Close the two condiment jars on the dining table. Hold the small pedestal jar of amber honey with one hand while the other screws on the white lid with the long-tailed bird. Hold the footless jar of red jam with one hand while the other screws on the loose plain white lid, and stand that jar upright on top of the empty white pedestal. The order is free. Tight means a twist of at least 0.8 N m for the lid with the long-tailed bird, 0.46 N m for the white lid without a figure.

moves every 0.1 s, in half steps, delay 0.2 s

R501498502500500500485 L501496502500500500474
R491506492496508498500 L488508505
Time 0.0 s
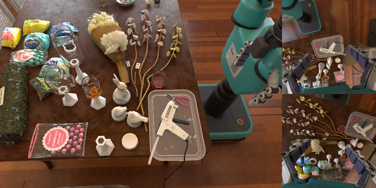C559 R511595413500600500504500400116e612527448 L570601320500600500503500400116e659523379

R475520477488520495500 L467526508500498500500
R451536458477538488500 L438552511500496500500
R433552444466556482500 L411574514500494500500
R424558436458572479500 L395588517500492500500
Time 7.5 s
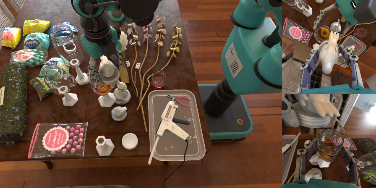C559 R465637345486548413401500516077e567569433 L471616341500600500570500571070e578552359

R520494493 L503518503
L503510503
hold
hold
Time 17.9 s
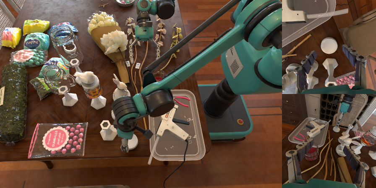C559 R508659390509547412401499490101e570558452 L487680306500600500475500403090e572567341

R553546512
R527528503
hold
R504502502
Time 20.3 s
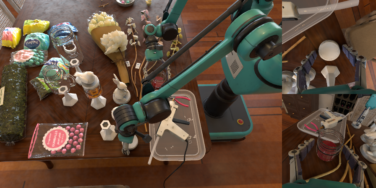C559 R521686382518547414402500479096e560577446 L487692306500600500476500403090e569575339

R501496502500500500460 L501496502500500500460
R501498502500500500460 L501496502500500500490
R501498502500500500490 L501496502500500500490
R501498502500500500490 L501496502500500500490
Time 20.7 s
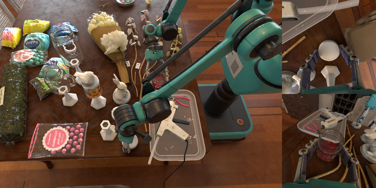C559 R521686382518547414402500479072e560577446 L487692306500600500476500403071e569575339

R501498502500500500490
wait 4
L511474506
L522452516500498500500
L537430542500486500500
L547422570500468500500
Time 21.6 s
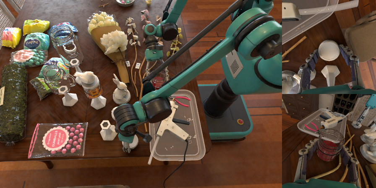C559 R521686382518547414402500479072e560577446 L488689307500600500477500403071e570572340

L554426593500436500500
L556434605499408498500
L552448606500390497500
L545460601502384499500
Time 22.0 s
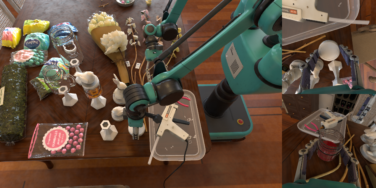C559 R521686382518547414402500479072e560577446 L497676321500600500510500400071e578556348

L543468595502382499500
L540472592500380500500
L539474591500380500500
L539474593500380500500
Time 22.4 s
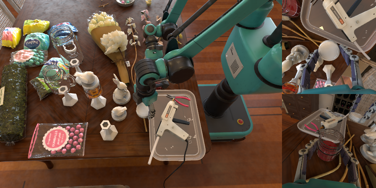C559 R521686382518547414402500479072e560577446 L504670338500600499573500432071e584546356

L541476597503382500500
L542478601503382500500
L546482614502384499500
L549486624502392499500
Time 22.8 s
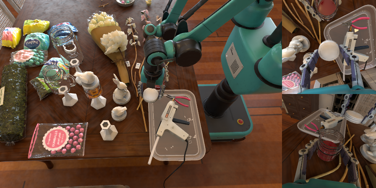C559 R521686382518547414402500479072e560577446 L511667355500600500600500498071e590540364

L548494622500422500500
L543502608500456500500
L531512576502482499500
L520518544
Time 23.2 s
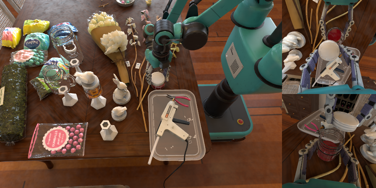C559 R521686382518547414402500479072e560577446 L519666376500600499588501548071e595537372

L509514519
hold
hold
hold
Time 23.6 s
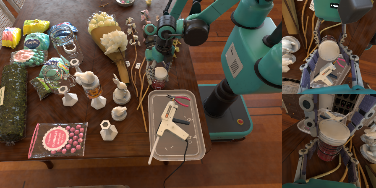C559 R521686382518547414402500479072e560577446 L521668382501600500586499550071e594537375

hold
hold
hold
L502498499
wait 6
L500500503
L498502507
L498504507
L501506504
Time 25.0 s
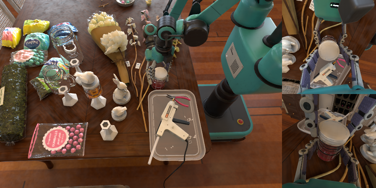C559 R521686382518547414402500479072e560577446 L521669382501600500587499550071e593538375

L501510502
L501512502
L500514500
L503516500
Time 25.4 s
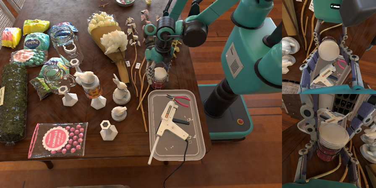C559 R521686382518547414402500479072e560577446 L521671383501600500587499550071e591539375

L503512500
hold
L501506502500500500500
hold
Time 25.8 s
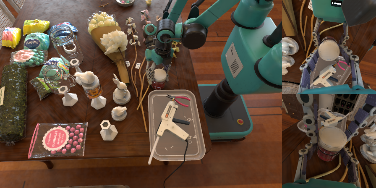C559 R521686382518547414402500479072e560577446 L521673383500600500587500550071e590540375

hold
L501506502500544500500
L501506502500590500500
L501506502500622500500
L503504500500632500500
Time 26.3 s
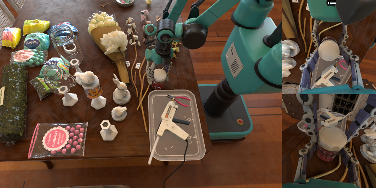C559 R521686382518547414402500479072e560577446 L521673383500600500596500530071e590540375

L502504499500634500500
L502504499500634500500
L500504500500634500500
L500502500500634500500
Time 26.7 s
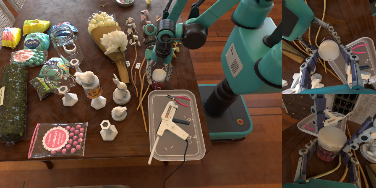C559 R521686382518547414402500479072e560577446 L521673383500600500588500452071e590540375

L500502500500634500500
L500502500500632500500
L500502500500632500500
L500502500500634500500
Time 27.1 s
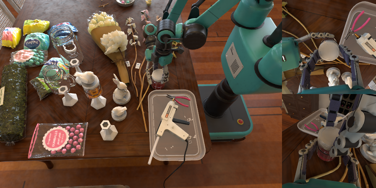C559 R521686382518547414402500479072e560577446 L521673382500600500525500403071e590540375

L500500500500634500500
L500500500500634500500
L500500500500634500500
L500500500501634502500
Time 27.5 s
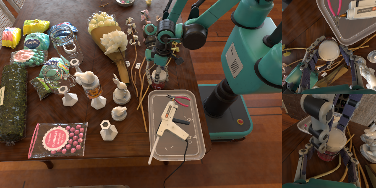C559 R521686382518547414402500480072e560577446 L521673382500600500447500415071e590540375

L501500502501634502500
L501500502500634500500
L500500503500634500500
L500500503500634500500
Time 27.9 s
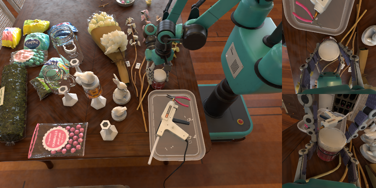C559 R521686382518547414402500480072e560577446 L521673382500600500402500480071e590540375

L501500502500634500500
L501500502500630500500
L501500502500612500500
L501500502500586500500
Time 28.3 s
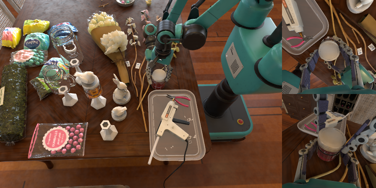C559 R521686382518547413402500480072e560577446 L521674382500600500418500557071e590540375

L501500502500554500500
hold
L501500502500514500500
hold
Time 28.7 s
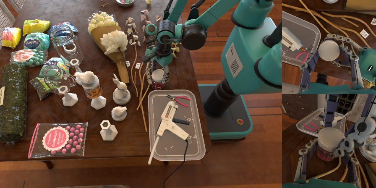C559 R521686382516547413402500482072e560577446 L521674382500600500444500583071e590540375

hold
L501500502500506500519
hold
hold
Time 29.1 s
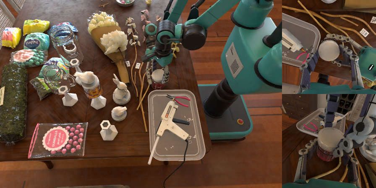C559 R521686382516547413402500482072e560577446 L521674382500600500445500583072e590540375

hold
R502494499 L503492500
R499476493 L505474496
R497454484 L505452488
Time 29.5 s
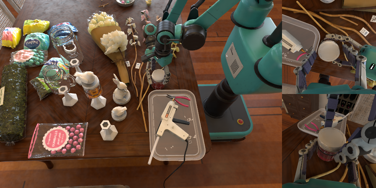C559 R521686383518547414402500479072e560577446 L521674382500600500446500584090e590540375

R488430462500506500500 L510426465
R476416436498512501500 L514410440
R461414407498524501500 L519404409500492500500
R446420386498534501500 L522408388500482500500
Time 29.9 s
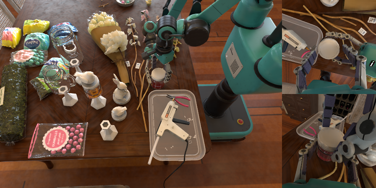C559 R519676377516547413402500482072e564569443 L522663377500600500447500585090e598534372

R431432377497546500500 L526416374500474500500
R419440377497552500500 L526424369500466500500
R409448380497556500500 L527430366498462501500
R402454384498558501500 L527434363498458501500
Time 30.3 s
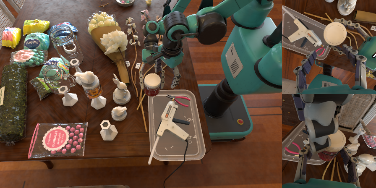C559 R507664356495548412400500506072e572561434 L526648356500600501436499577090e610528366

R395460388498558501500 L530438360497454500500
R389464393498554501500 L530442360497452500500
R382468401498548501500 L528446359497452500500
R380474411497542503500 L528446359497454500500
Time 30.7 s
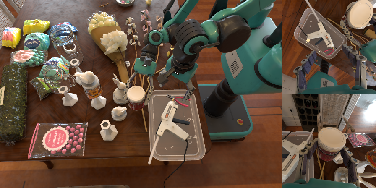C559 R489658335467548419407501538072e576561423 L530637332500600501418499557090e618526361

R389482424497530503500 L530448358499456498500
R404490441497518503500 L530448358499458498500
R430500462 L530452360497462500500
R455506481 L528454367497466500500
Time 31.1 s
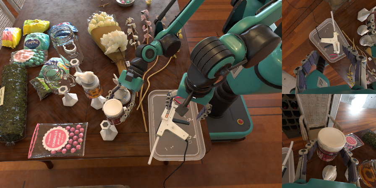C559 R469655320452548426416501555072e574572415 L535629307500600501405500532090e620526355

R479506494 L525460386497474500500
R492502499 L521468411497482500500
L514480446497490500500
hold
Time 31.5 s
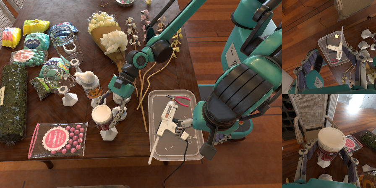C559 R463657317451547427417500556072e572578414 L539622285500600501401500516090e619527349

L503494495
hold
hold
hold
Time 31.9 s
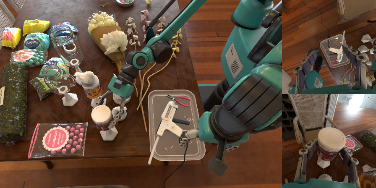C559 R463657317451547427417500556072e572578414 L540621282500600500401500514090e619528348

R503494503
hold
R504492505 L502494506
hold
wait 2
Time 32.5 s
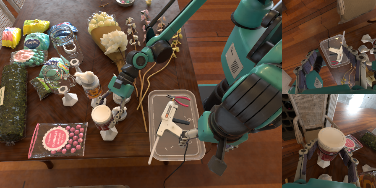C559 R463657317451547427417500556072e572578414 L540621282500600500401500514090e619528348

R501494502
hold
R500498500
R499506498
R500512497
R502510499
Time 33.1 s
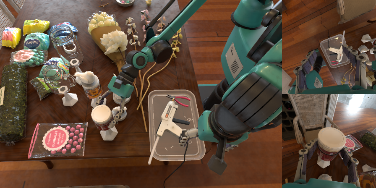C559 R463657317451547427417500556072e572579414 L540621283500600500401500514090e619528348

R501506502
R503502503
R503500503
hold
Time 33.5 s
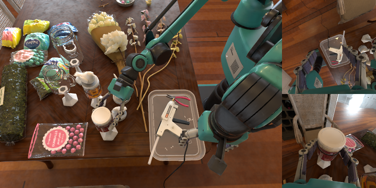C559 R463660316451547427417500556072e571581413 L540621283500600500401500514090e619528348

R501496502
hold
hold
R503496503500500500532
hold
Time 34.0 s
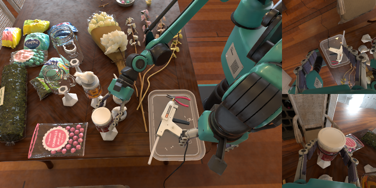C559 R462660316451547427417500556072e571581413 L540621283500600500401500514090e619528348

hold
R501496502
hold
hold
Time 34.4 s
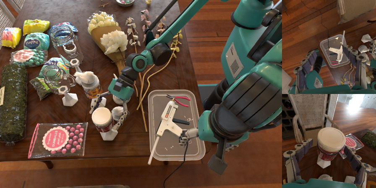C559 R463660316451547427417500556104e571581413 L540621283500600500401500514090e619528348

R509490511
R521478527
R540462550
R563444567
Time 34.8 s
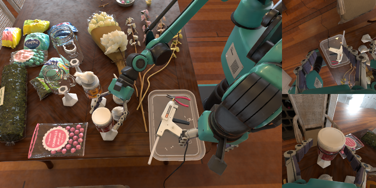C559 R464659318451547427417500556104e572578414 L540621282500600500401500514090e619528348

R583430574
R595422573
R595426563
R584438549
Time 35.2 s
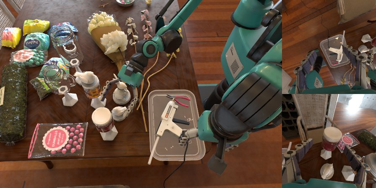C559 R476648330450547427417500556104e579560420 L540621283500600500401500514090e619528348

R560454533
R533474517
hold
hold
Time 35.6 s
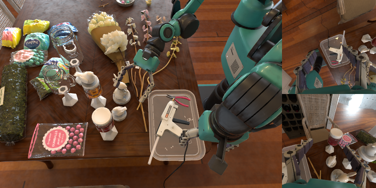C559 R488640337450547427417500556104e587548425 L540621283500600500401500514090e618528348

hold
hold
hold
hold
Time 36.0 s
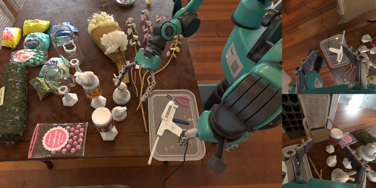C559 R488640337451547427417500556104e587548425 L540621283500600500401500514090e618528348

hold
hold
hold
hold
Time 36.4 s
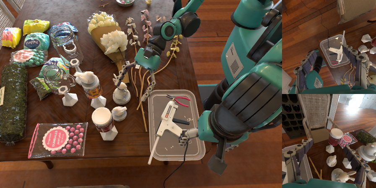C559 R488640337451547427417500556104e587548425 L540621283500600500401500514090e619528348

hold
hold
hold
hold
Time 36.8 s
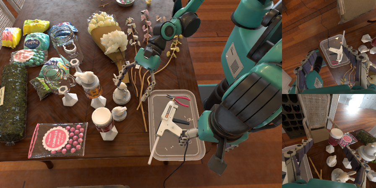C559 R488640337451547427417500556104e587548425 L540621283500600500401500514090e619528348

done
